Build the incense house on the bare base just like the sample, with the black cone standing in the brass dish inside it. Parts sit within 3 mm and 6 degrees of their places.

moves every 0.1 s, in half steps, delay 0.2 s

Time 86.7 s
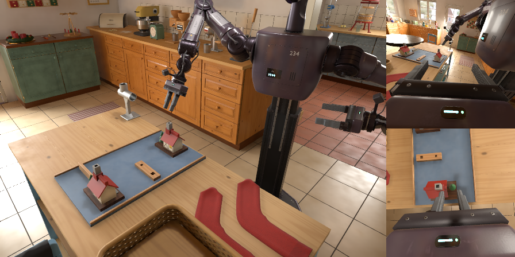C530 R472628526466588466430501571031e517526609 L613598454417507555554493584110e722588480

R475476565474500526500e599528560
R483484541479502522500e576560556
R491492518489500514500e552598560
R496498502496500507500e533628555
Re519612536
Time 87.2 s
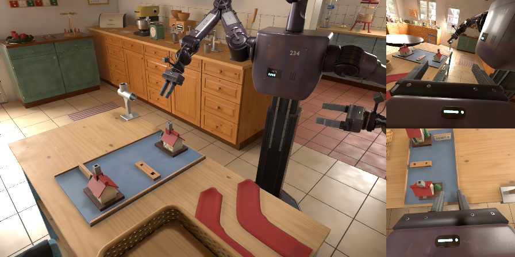C530 R465621545454576454430501571031e543530624 L614598455417507555554494584110e722588480

R500498500500500500500
hold
hold
hold
hold
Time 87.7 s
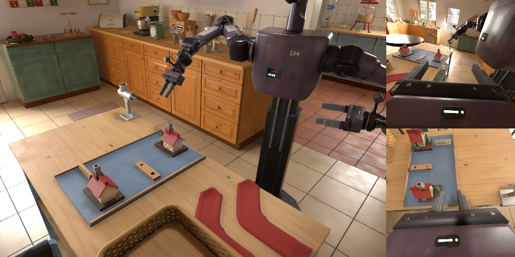C530 R465621546452573452430500571031e548550632 L614598454417507555554493584110e722588479

hold
hold
hold
R502500501
hold
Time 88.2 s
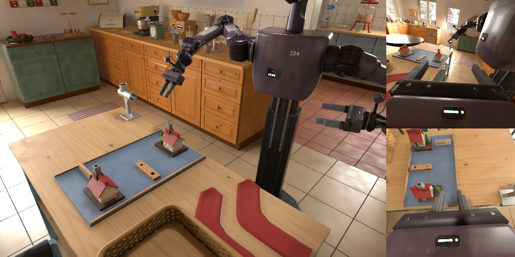C530 R465621545452573452430500571031e548550632 L614598454417507555554493584110e722588480

hold
hold
hold
hold
hold
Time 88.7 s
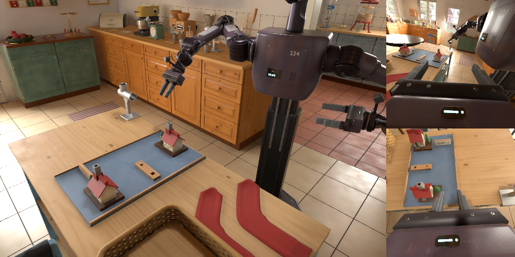C530 R465621545452573452430500571031e548550632 L614598454417507555554493584110e722588480

done
